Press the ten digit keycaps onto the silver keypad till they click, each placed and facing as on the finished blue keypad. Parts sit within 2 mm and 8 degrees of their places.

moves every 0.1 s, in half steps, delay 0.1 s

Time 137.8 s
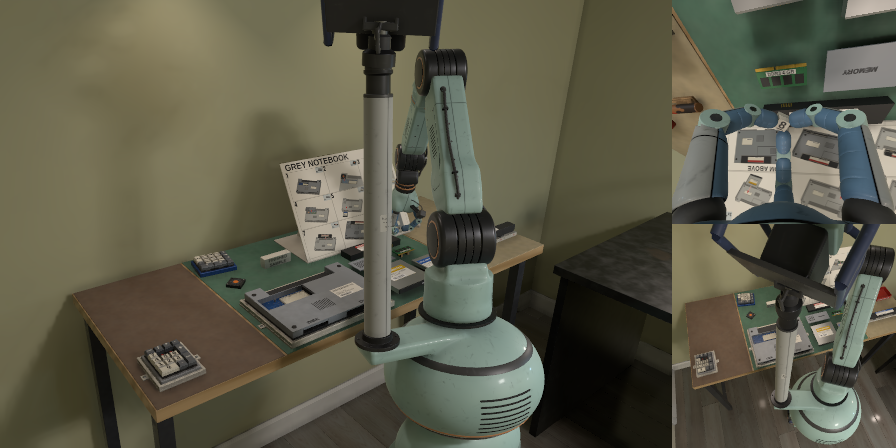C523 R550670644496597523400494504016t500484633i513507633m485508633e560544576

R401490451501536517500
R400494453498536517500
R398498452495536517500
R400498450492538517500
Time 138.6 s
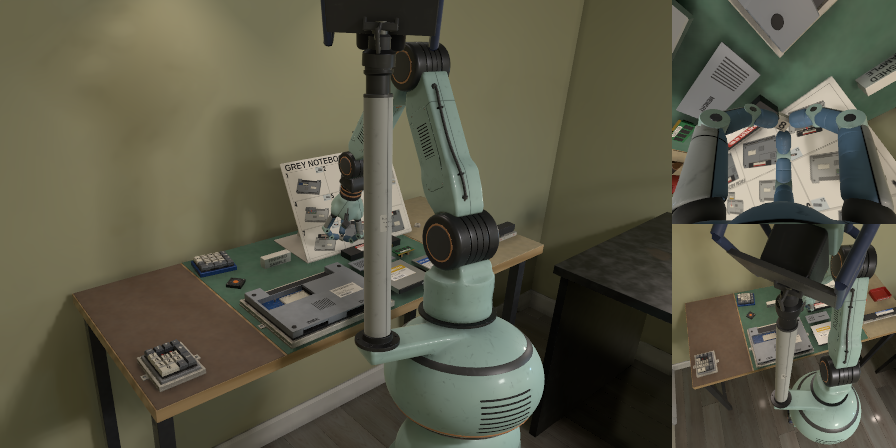C523 R507667622486596523421475557016t500484633i513507633m485508633e546539564

R422502422488538513500
R429502417485536514500
R432502412485536514500
R433500410486536512500
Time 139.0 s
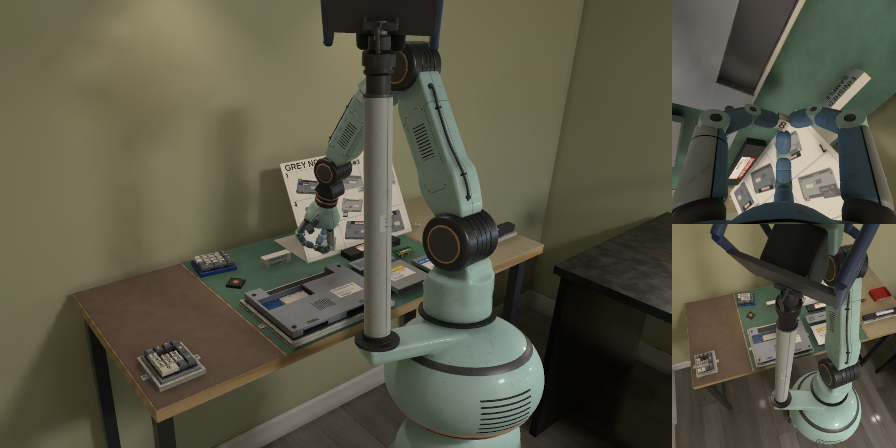C523 R490668604483597519443474578016t500484633i513507633m485508633e540538558

R434500411486536512500
R434502411485536511500
R434502411485536511500
R434502411484536512500
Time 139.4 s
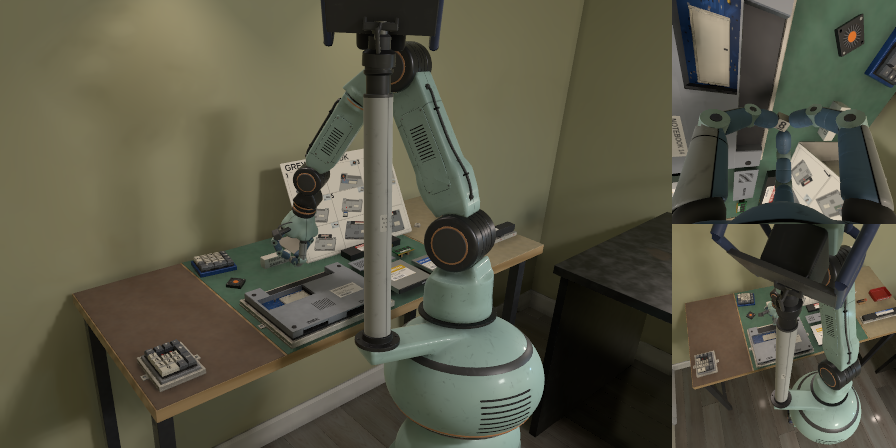C523 R475668585480597515469479593016t500484633i513507633m485508633e535538552

R436502410484536512500
R436500410484538509500
R433500410484538509500
R434502411484536509500
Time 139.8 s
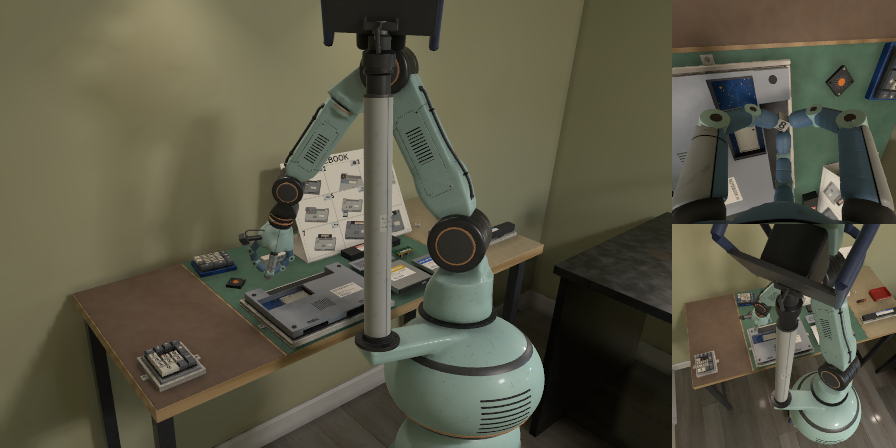C523 R461667565476596510497489599016t500484633i513507633m485508633e529539547

R434502411484536509500
R434502411482536508500
R433502410483536507500
R433506410484536499500
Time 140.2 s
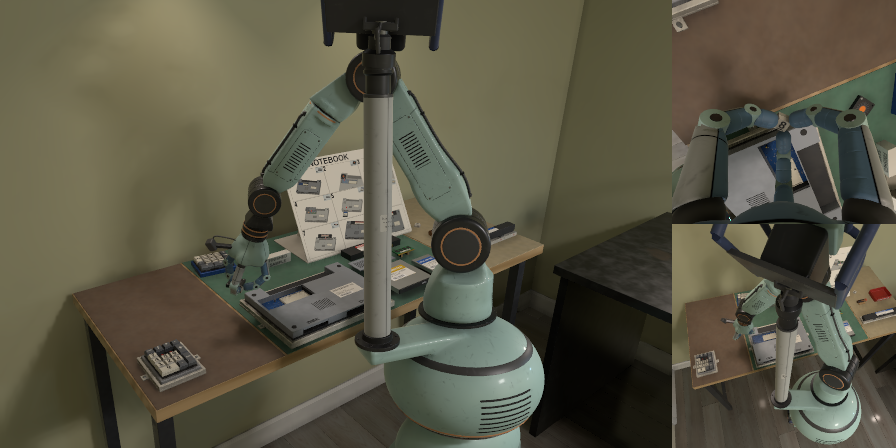C523 R446668545473596506525501597016t500484633i513507633m485508633e520542540

R434508411486536495500
R433510413487536491500
R435510414488536486500
R435512414489538482500
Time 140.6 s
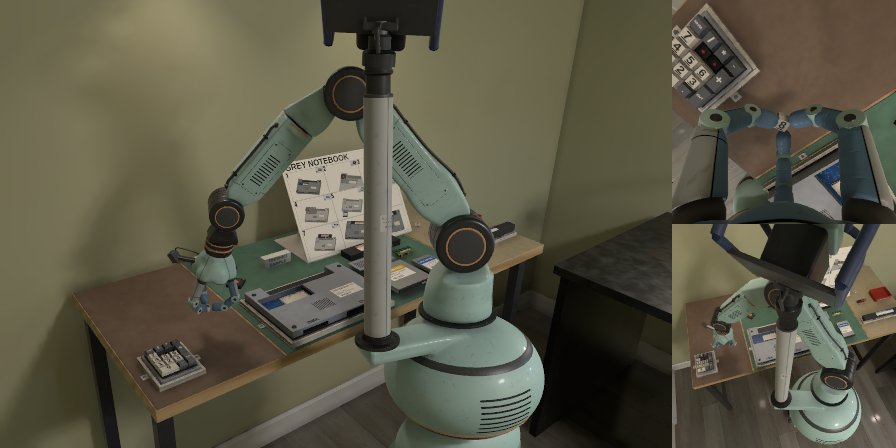C523 R431670526479598503551508586016t500484633i513507633m485508633e509548532

R433514413490538481500
R438518417493534481500
R444522425495530482500
R461526451498522487500
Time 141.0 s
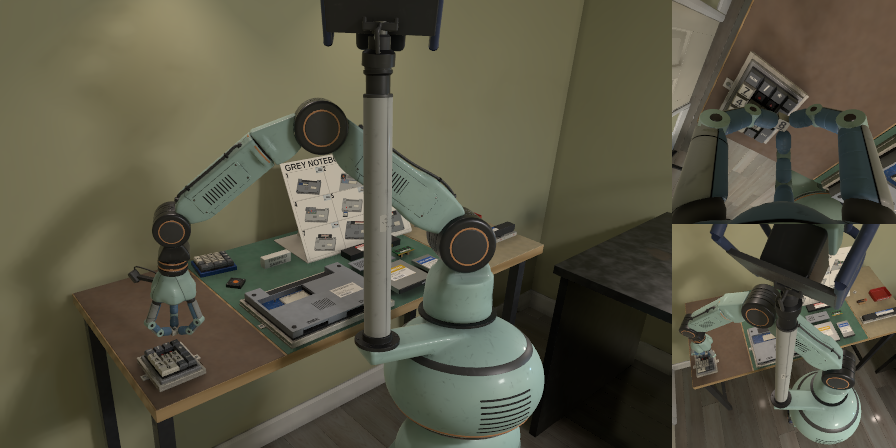C523 R418673507495600501573503568016t500484633i513507633m485508633e494562521

R479526476500512494500
R493516493499504499500
R499504499
hold
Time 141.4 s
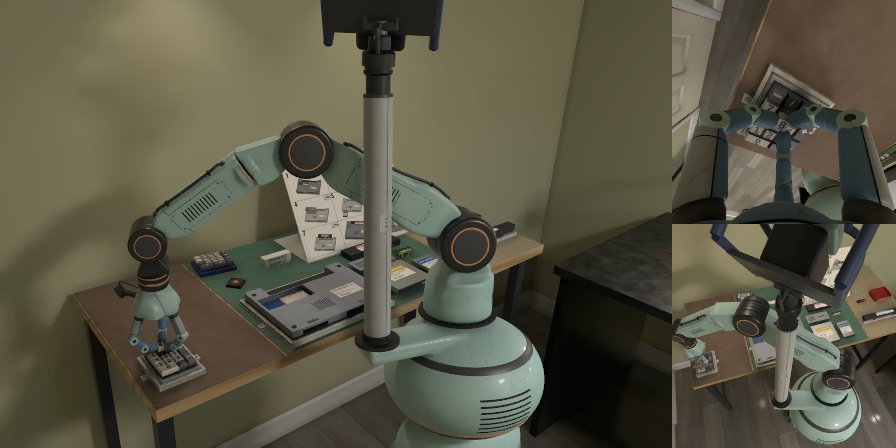C523 R414677502501600500578499562016t500484633i513507633m485508633e487573517

hold
R500500500
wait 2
R501506501t500501499m506499496
R501512501i495498496
R501516501m505499497
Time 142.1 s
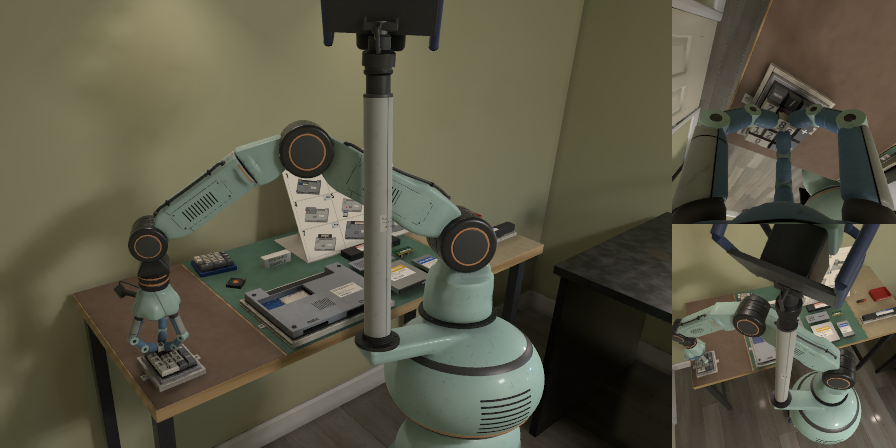C523 R414678502500600500578500562016t500484633i513507633m485508633e488573517

R501514501
hold
R500502500
Rt500501500
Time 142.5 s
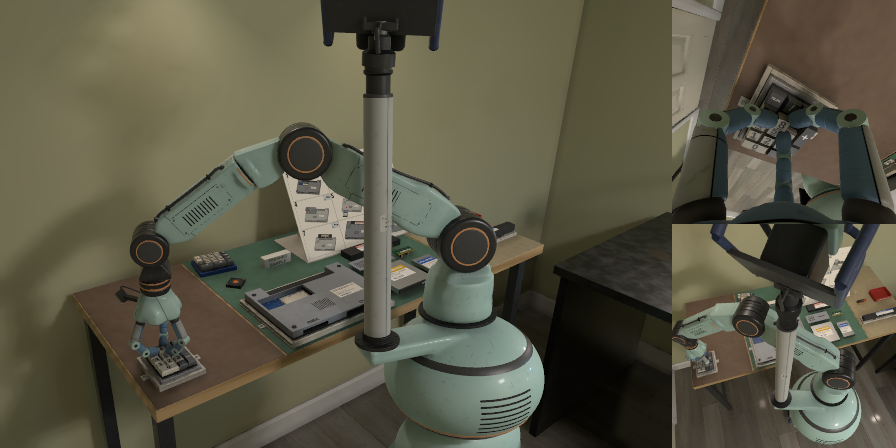C523 R414680502500600500578500562016t500484633i514507633m485508633e487574517

hold
hold
Ri495499497
hold
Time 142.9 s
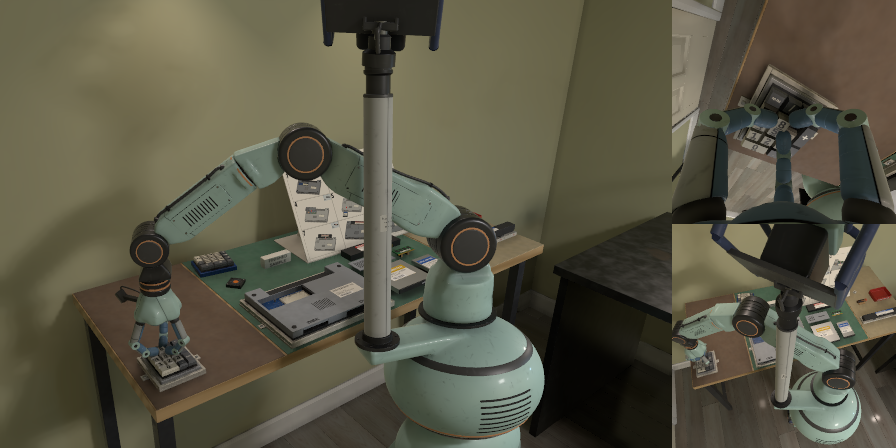C523 R414680502500600500578500562016t500484633i514507633m485508632e487574517

hold
Ri498499499m502500499
Rt500499500i500499500m501500500
Rt500498500i502501500m498501500
hold
Ri502502500m499501500
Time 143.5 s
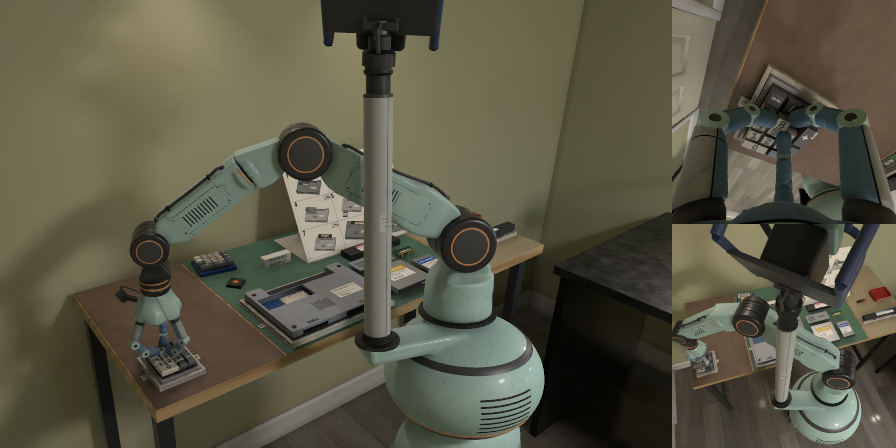C523 R414680502500600500578500562017t500483633i514507633m485508633e487574517

hold
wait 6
R499494499t500506499i495498499m504498500
R497490497
R499492499t500505500i495498500m504497500
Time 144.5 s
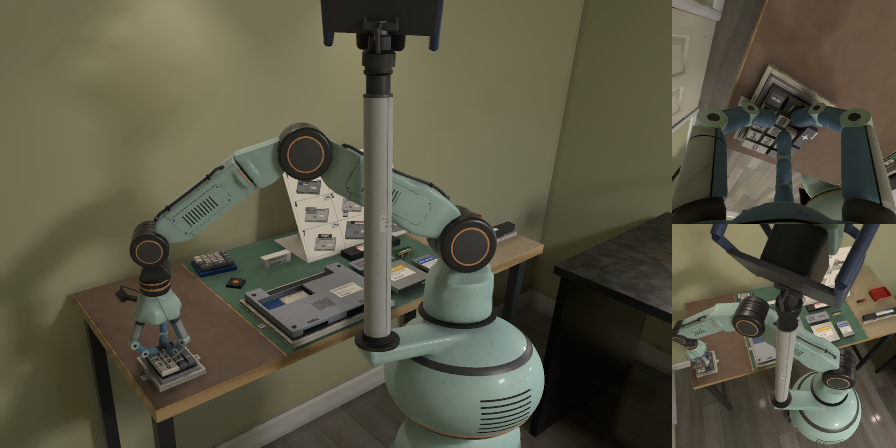C523 R414680502500600500578500562019t500483633i515508633m485509633e487574517

R500498500t500504500i496498500m504497500
Rt500504500i496497500m504497500
R500502500t500504500i496497500m505498500
R500502500t500504500i496497500m505498500
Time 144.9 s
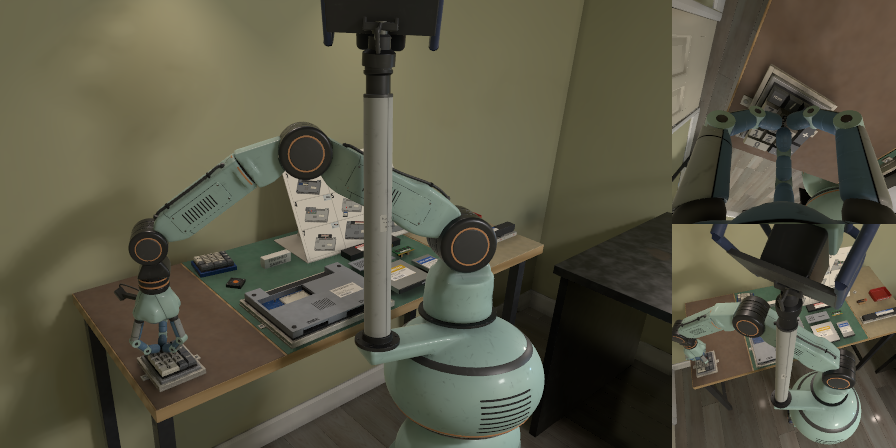C523 R414679502500600500578500562006t500489632i510506633m490506633e487574517

R500504500t500504500i495498500m505498500
R500504500t500501500i499499499m501499499
R500506500t500503498i496498497m504498497
R500508500i496497497m504497497
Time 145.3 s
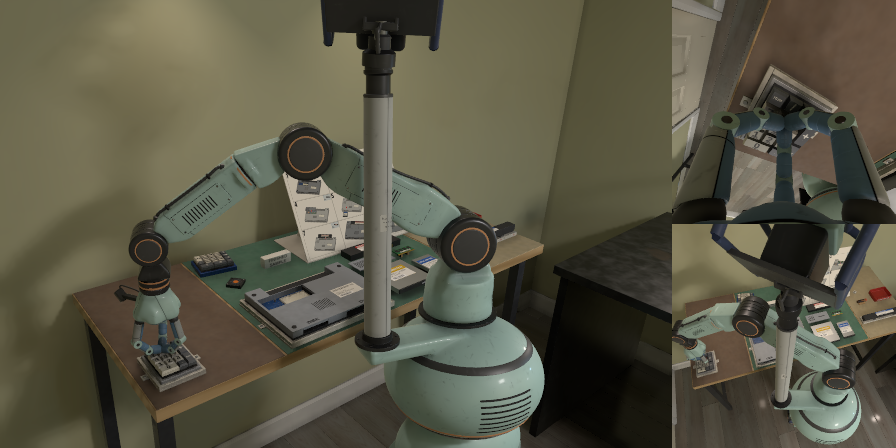C523 R414680502500600500578500562000t500492633i507504634m493504634e487574517

R500508500
R500512500t500505497i492496495m507495495
R500518500t500511492i485492488m514491488
R500522500t500516487i479488480m520488480
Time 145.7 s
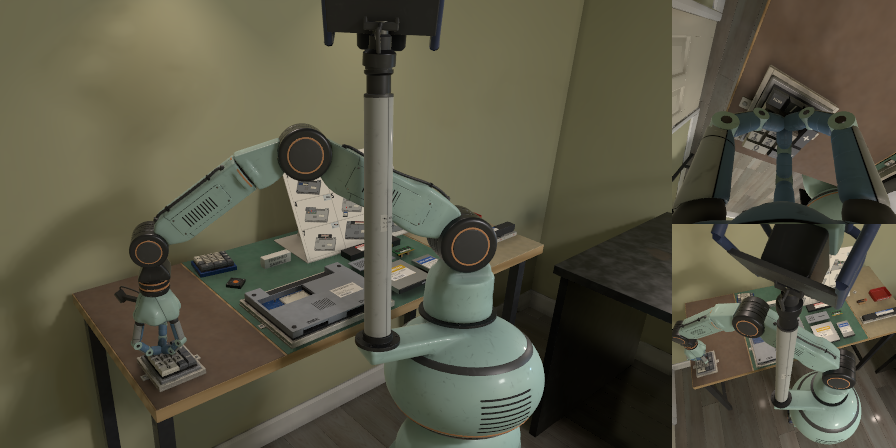C523 R414680502500600500578500562000t500493633i507504633m493504633e487574517

R500524500t500515489
Rm519489482
hold
hold
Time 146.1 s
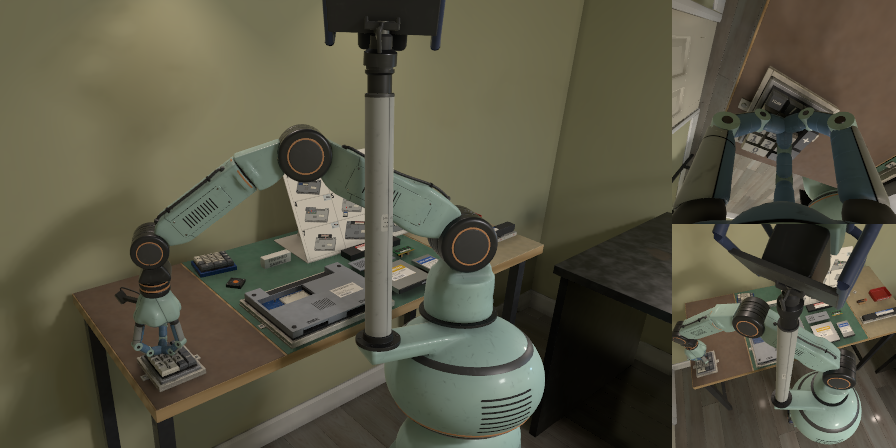C523 R413681502499600500578500562000t500494631i506504631m494504631e486575517

R501504499t500511491i483490485m516490485
R504484504500500500500t500500498i495497494m504497494
R518462525502504507500t500487502i510506500m490505500
R534446549501506514500t500484501i515509501m485509501
R549456571501508520500t500484503
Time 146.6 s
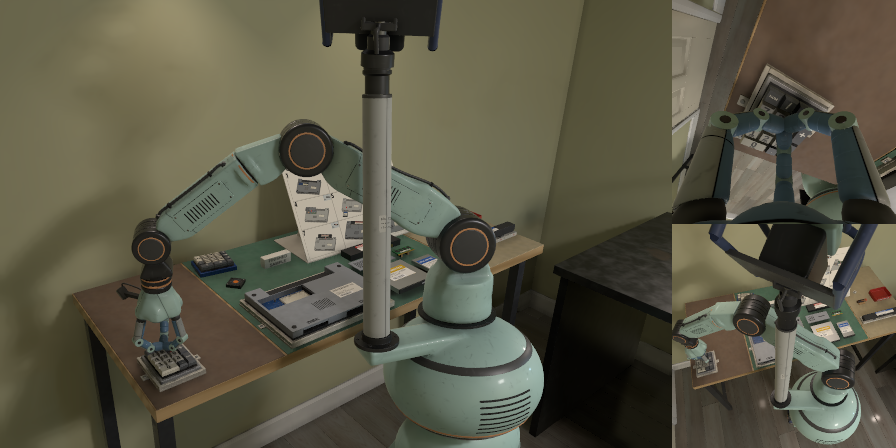C523 R415678504498600501579501561000t500492630i507504630m493504630e489570518

R558474582501512523500i509505502m491505502
R561484587500512521500m496502501
R564486590501512520500
R563488592501512517500
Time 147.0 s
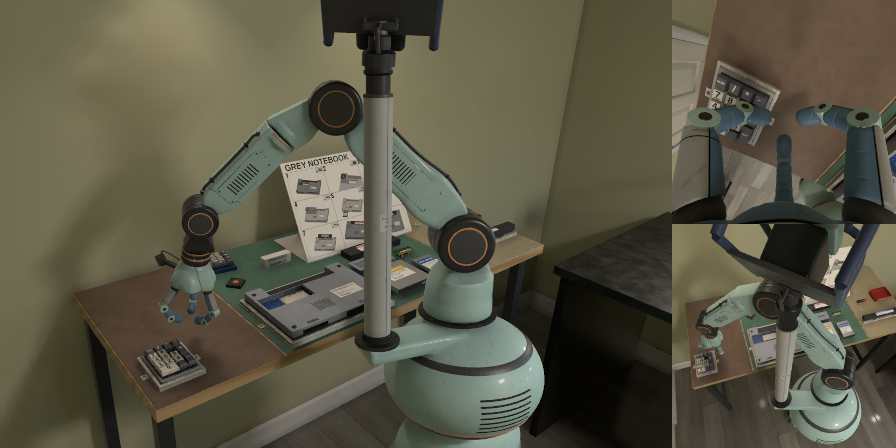C523 R426671521482598502582514555031t500476633i520512632m480512632e503553528

R561488590501512514500
R561492587502512510500
R561494587502512504500
R560496589503512500500
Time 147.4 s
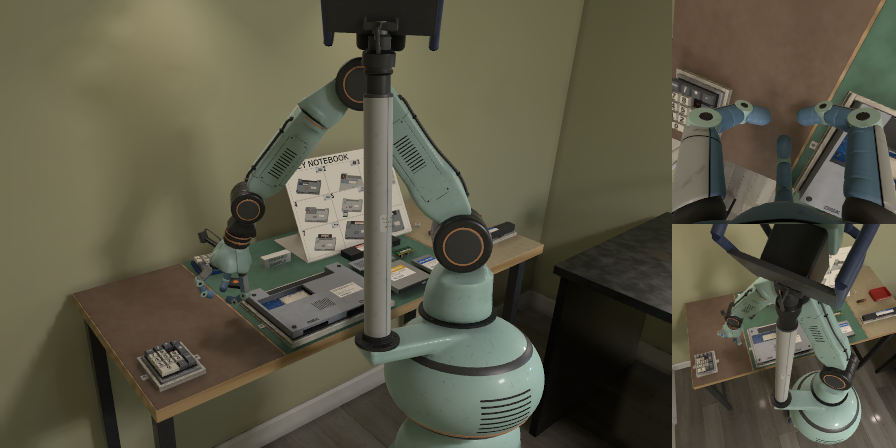C523 R440668541470595504585524547032t500476633i521512633m479512632e516544538

R560498589504512496500
R561500587503512494500
R567500587503514494500
R568500583503514494500
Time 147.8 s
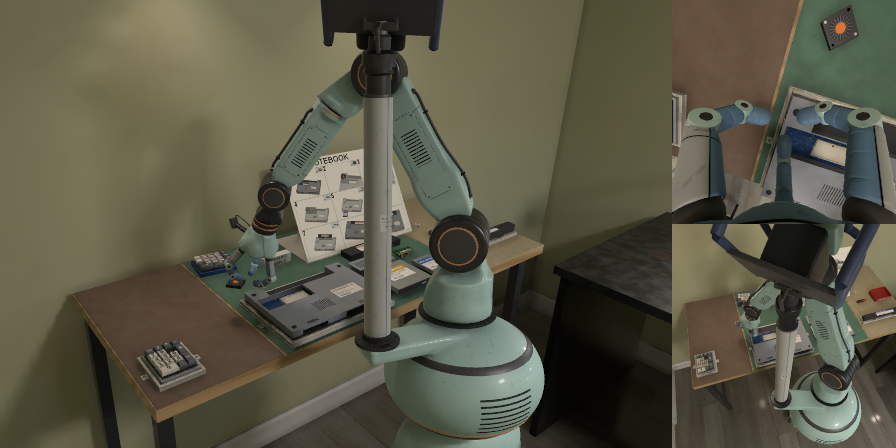C523 R454668560472596508589522540032t500476633i521512633m479512632e525540545

R571500583503514494500
R571500580504512496500
R575500578503512494500
R576500577503514494500
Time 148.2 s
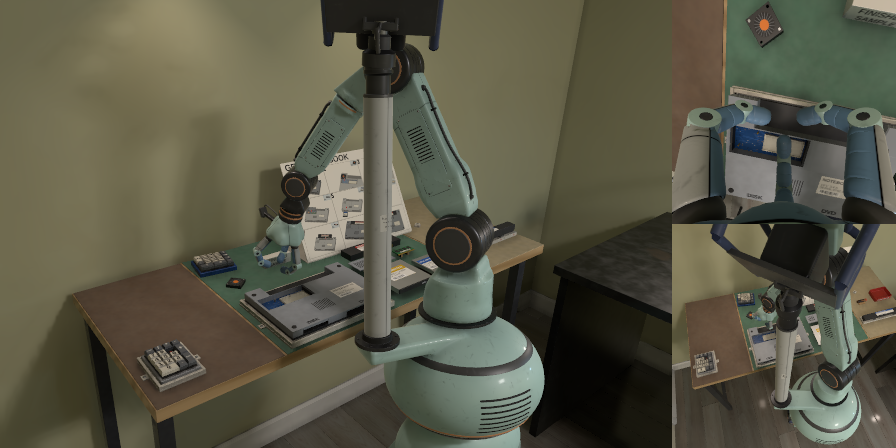C523 R470668578476596512593519531032t500476633i521512633m479512632e532538550

R576500577504514496500
R576500577504512496500
R576500577504512496500
R576500577504512496500
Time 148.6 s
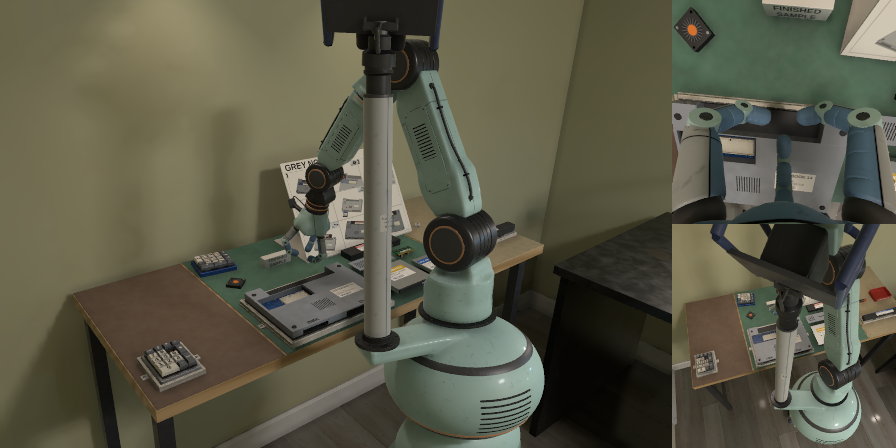C523 R487668595480597516596516522032t500476633i521512633m479512632e540537555

R576500574504512496500
R578500575504514496500
R576500577504514496500
R578500578505514497500
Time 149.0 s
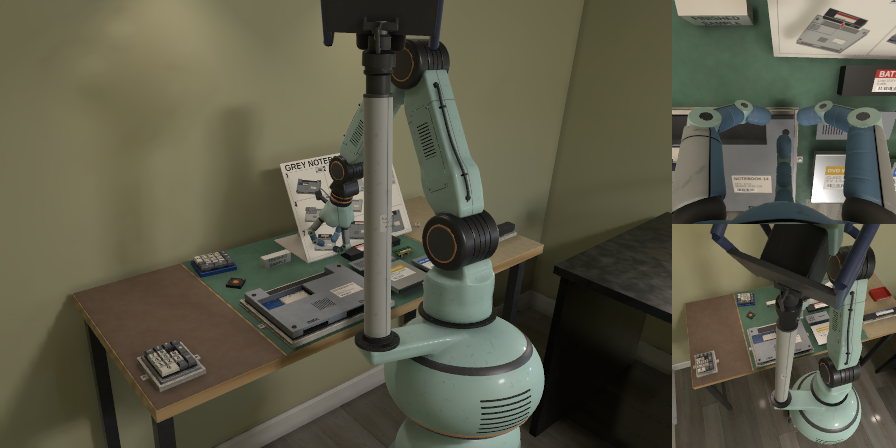C523 R504668612484597520598513513032t500476633i521512633m479512632e545537559

R578500578505512497500
R578500575505512497500
R578500575507514498500
R576500574508514497500
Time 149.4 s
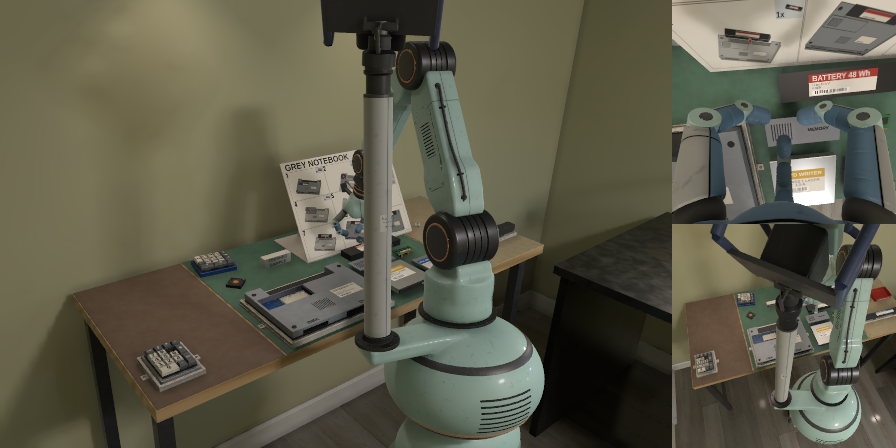C523 R521668629488596524599511504032t500476633i521512633m479512632e550539565

R578500575508512497500
R578500575508512497500
R578502575507512498500
R576502577507512498500
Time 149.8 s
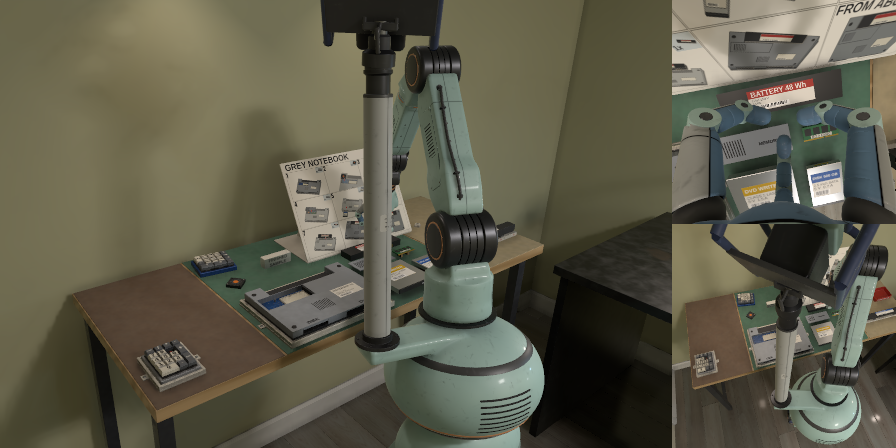C523 R538668645492595530599510494032t500476633i521512633m479512632e555542572

R576502577504514498500
R576502574499514499500
R579504577493512499500
R578506578487512499500
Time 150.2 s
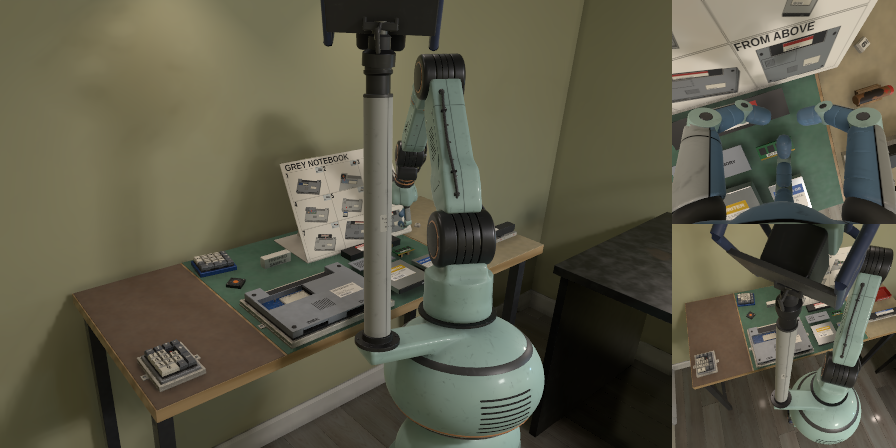C523 R555668662496595532598510485032t500476633i521512633m479512632e561548581

R576508577483512498500
R578508578479512500500
R575510578476512500500
R565512574476510497500
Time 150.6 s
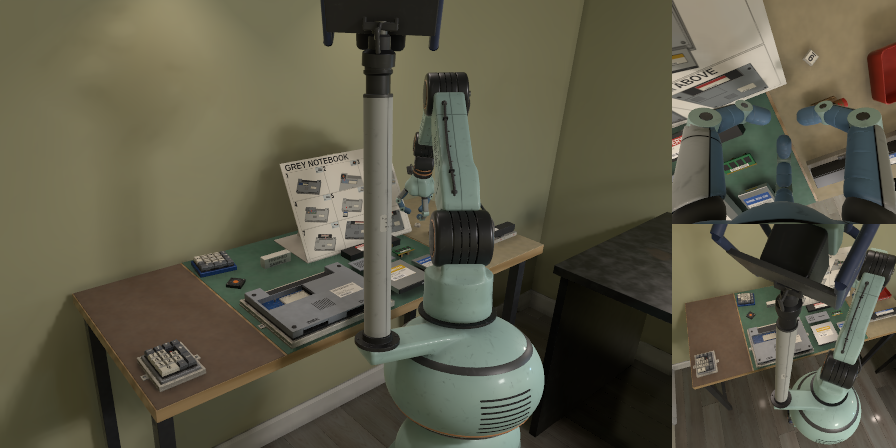C523 R572670679498598519597507475032t500476633i521512633m479512632e569561595

R555512571477510498500
R525518562483508498500
R487528556491506498500
R466530544
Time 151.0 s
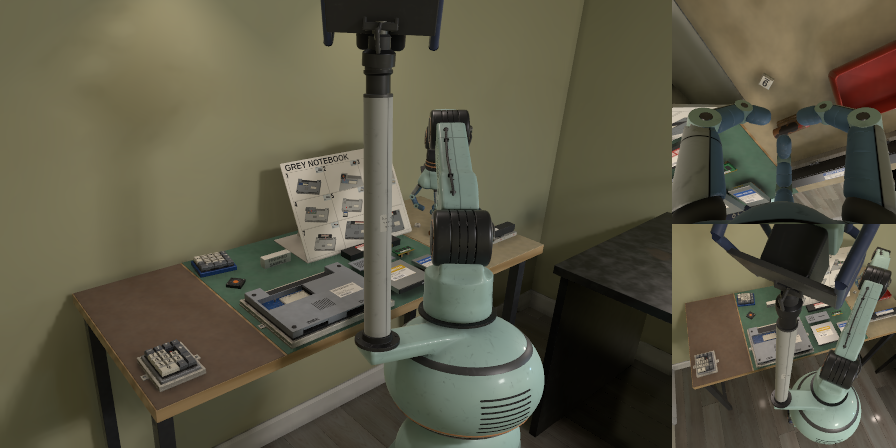C523 R584673693499600502595501468032t500476633i521512633m479512632e575587609

R466524529500500500500
R477512514
hold
hold
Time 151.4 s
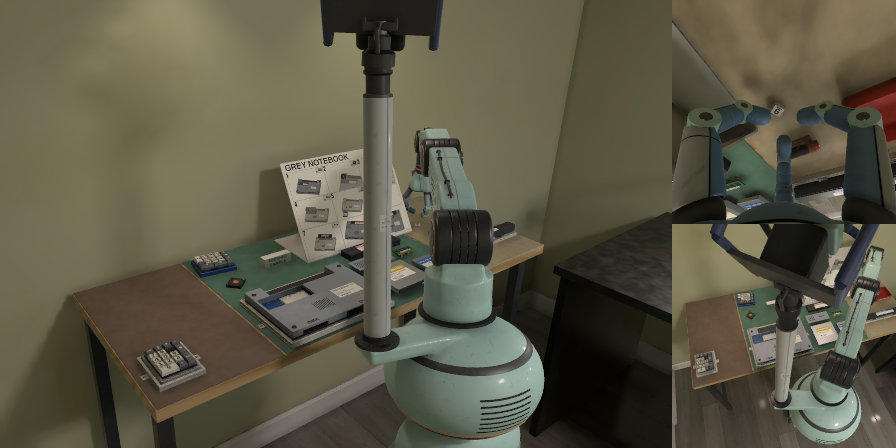C523 R577678700500600500594500467032t500476633i521512633m479512632e573604614

hold
hold
R496512496500502500500
R494524492500504500500
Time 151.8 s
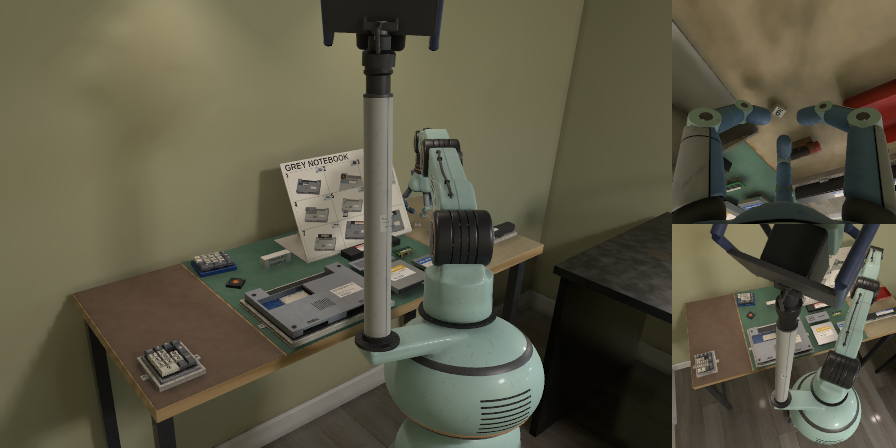C523 R577678700500600500594500467032t500476633i521512633m479512632e572604614

R494532489
R494534492500502500500
R496532496
R499524499
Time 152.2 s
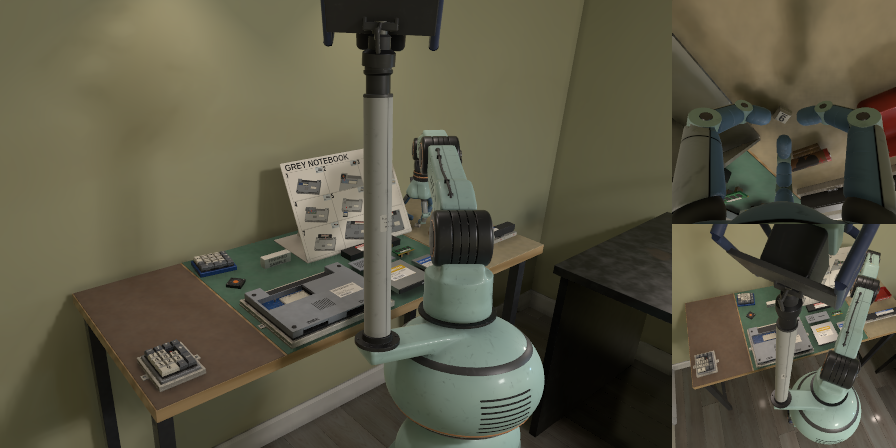C523 R576685698500600500593500464032t500476633i521512633m479512632e572602614

R500514500
hold
hold
hold
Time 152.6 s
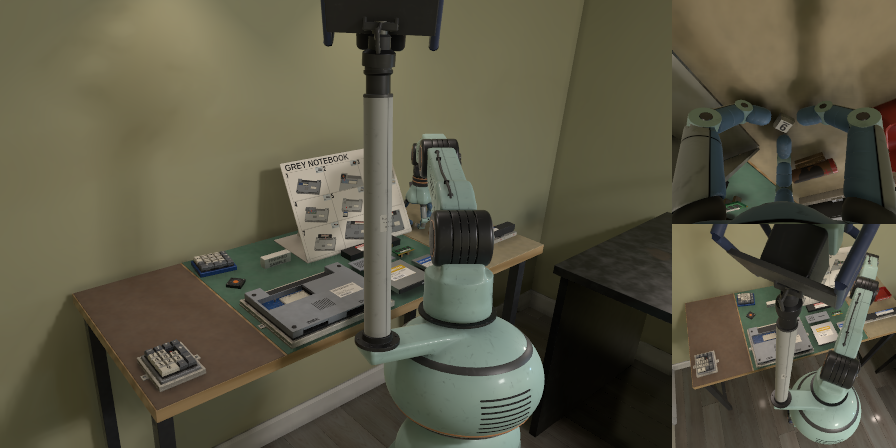C523 R576688698500600500593500464032t500476633i521512633m479512632e571604614

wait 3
Rt500506500i496498500m504498500
hold
Ri496497500m504498500
Rt500504500i496497500m504498500
Rt500503500i496497500m504498500
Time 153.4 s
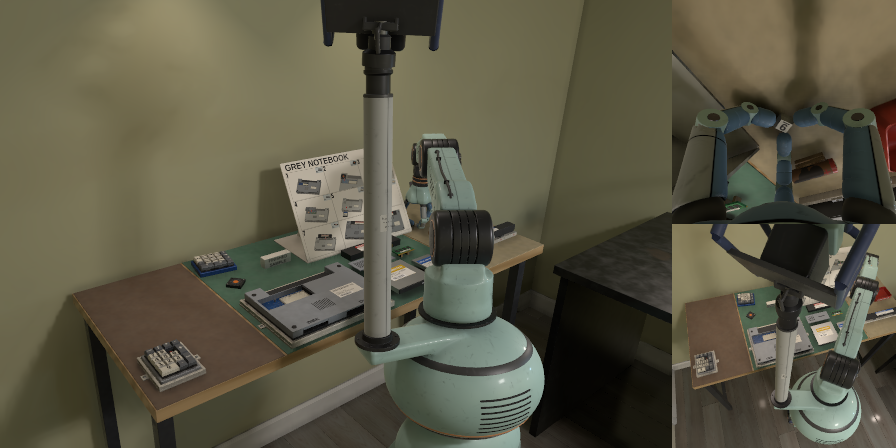C523 R576688698500600500593500464023t500481633i517510633m483510632e571604614

Rt500504500i495498500m504497500
Rt500504500i495498500m504497500
Rt500504500i499500500m500500499
Rt500500499i497499498m503499498
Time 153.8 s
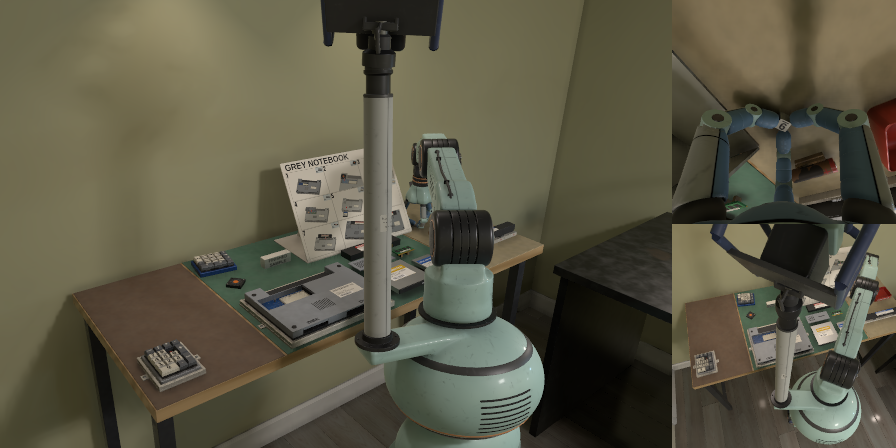C523 R576688698500600500593500464016t500485633i514508634m485508634e571604614

Rt500502497i494497495m506497496
hold
Rt500501499i496498497m505498498
hold
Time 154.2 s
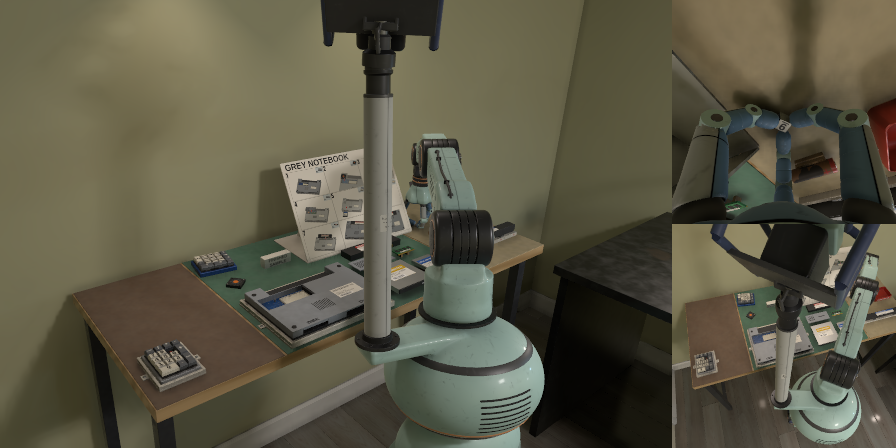C523 R576688698500600500593500464016t500485632i514508633m485508633e571604614

hold
R505484497
R511464494
R526446486
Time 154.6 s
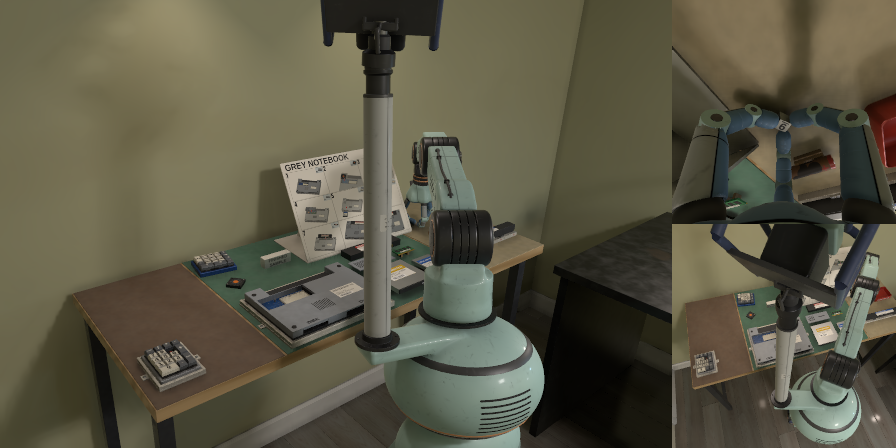C523 R576686698500600500593500464016t500485632i515507633m485508633e572603614

R537440474501498499500
R525440458507488501500
R498448442513474501500
R460464431520462499500
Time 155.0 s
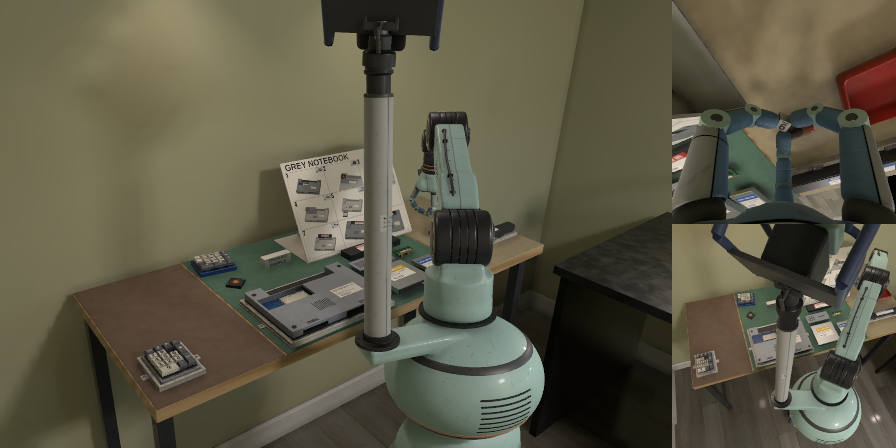C523 R582673691499600504596502471016t500485632i515507633m485508633e574585609

R430482429525454496500i494498497m505499497
R418492426527450494500i495499497
R418494426524452494500i494498497
R420494428521452492500t500502499i494498496m506498496
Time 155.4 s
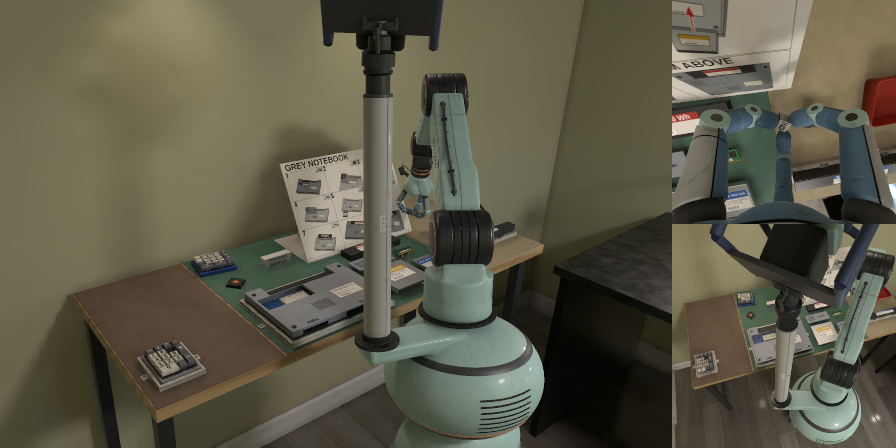C523 R567669676498597524600501505016t500485632i515507633m485508633e567559593

R420496428516452491500
R417498428512452489500i493498496
R418498432508452488500
R417498434502452489500
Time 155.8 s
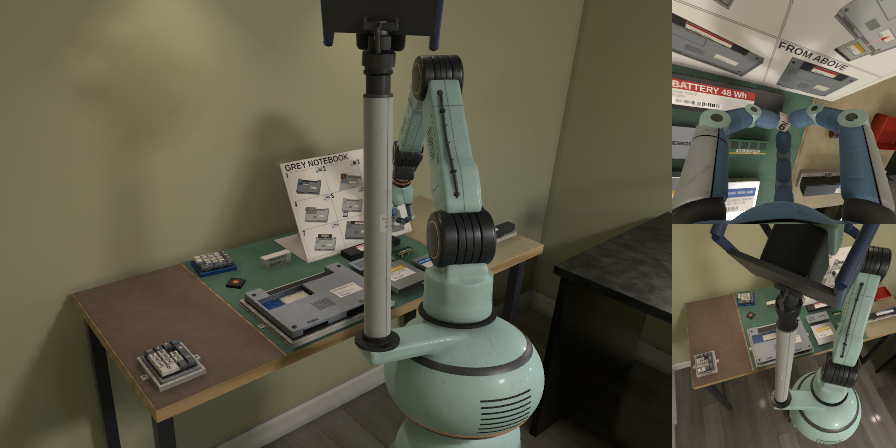C523 R549668660495594534591490540016t500485632i514507633m485508633e559548581

R418498432497452489500
R418500432497450489500i494498497m506499497
R417500434495450490500i494498496
R417500434495452490500i493498496m506498496
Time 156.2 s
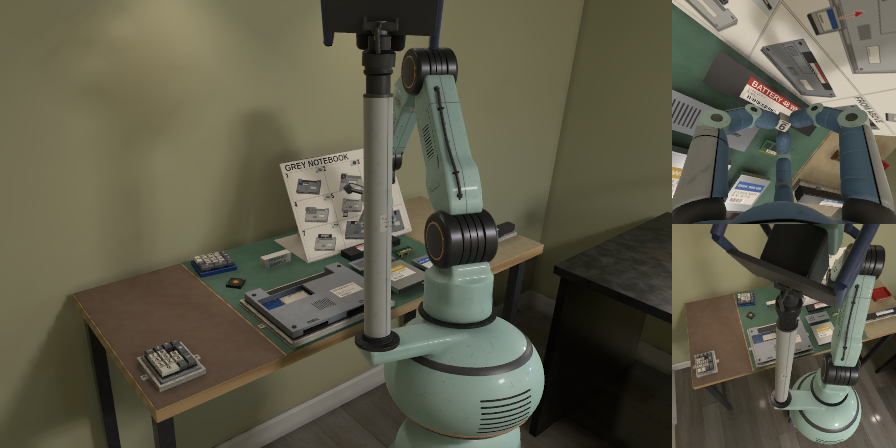C523 R530668645491595531568483571016t500485632i515507633m485508633e553543573

R420500433497452492500
R417500431498450493500
R418500429498450493500
R422500428498452493500
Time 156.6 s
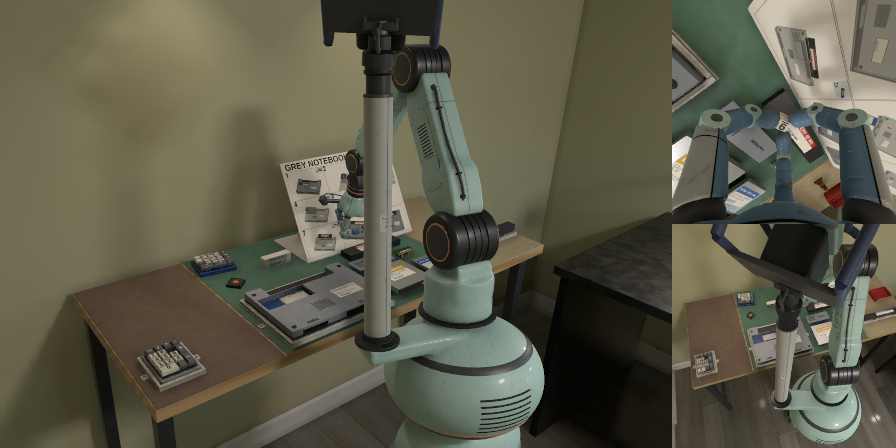C523 R515668632488596527540480589016t500485632i515507633m485508633e547541567

R425502425501452493500
R429500420503450494500
R432500417500450494500t500501499i494499496m506499497
R435500417500450494500i493498496
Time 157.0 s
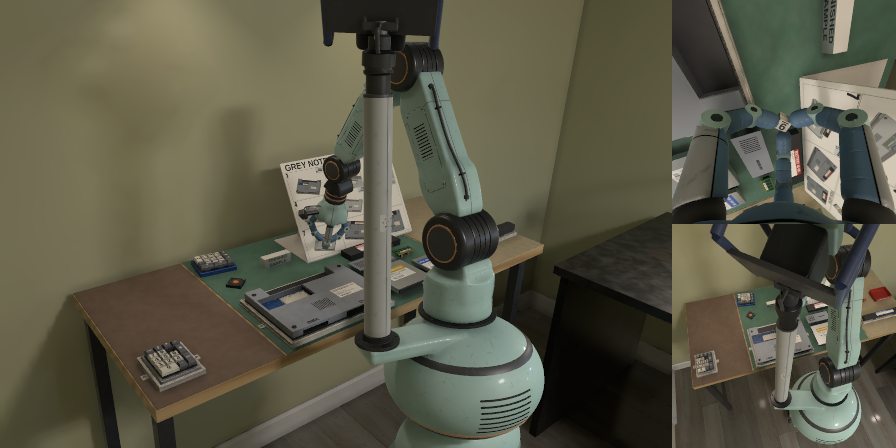C523 R496668613484596522499478597016t500485632i515507633m485508633e542539561

R436502416501450496500t500502499m507498496
R437500414503452497500
R437500414503452497500
R437502414504450496500
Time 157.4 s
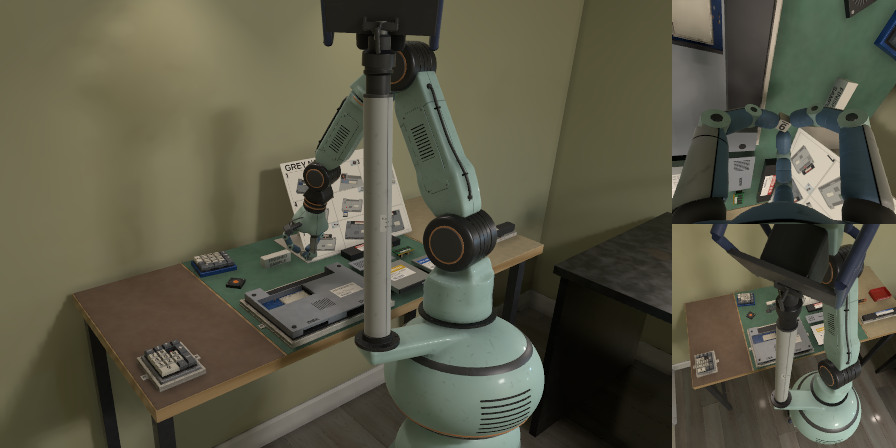C523 R482668594480597517462476589016t500485632i515507633m485508633e538538555

R440502414503450497500
R439500413503450497500
R437500414504450498500
R436502413506450500500
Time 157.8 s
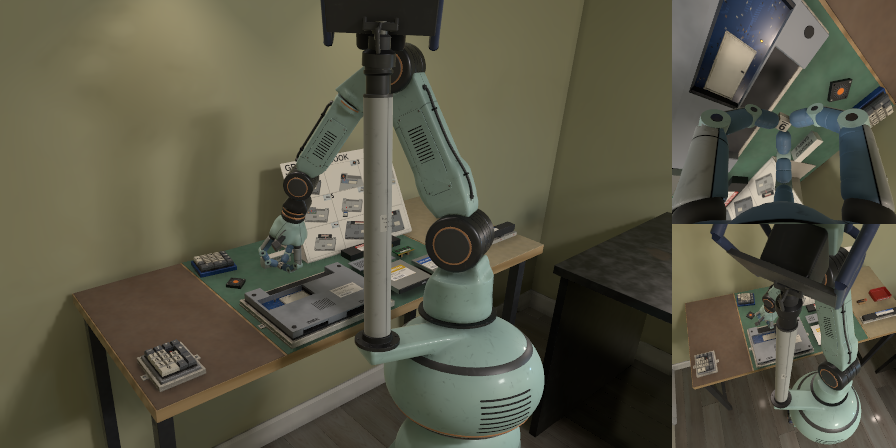C523 R468668575478597513431475568016t500485632i515507633m485508633e532538550

R437502414504452501500
R439502413504450501500t500501500m506499497
R439500413507450501500
R437502411507450498500m507498496
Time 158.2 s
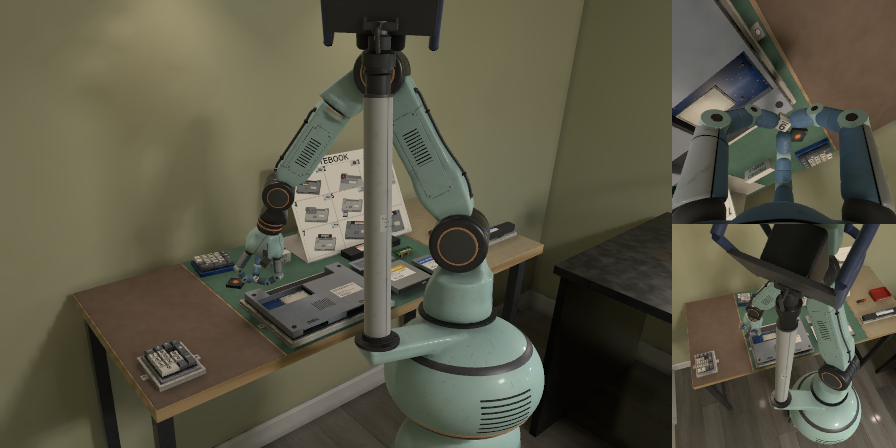C523 R454668556474596508411473536016t500485633i515507633m485508633e525540544

R437504411507450495500
R437506414507452493500m506499496
R436508416505452491500i494499497m505499497
R436510413506450487500
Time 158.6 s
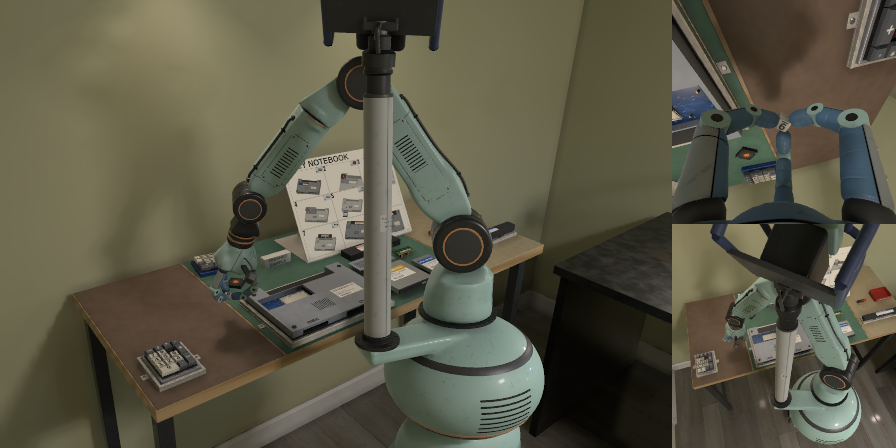C523 R440669537477597505403477499016t500485633i515507633m485508633e516544537

R437510414506452484500
R437512414503450481500i494499496m506499497
R436514416502450480500
R441518422502454480500t500500499
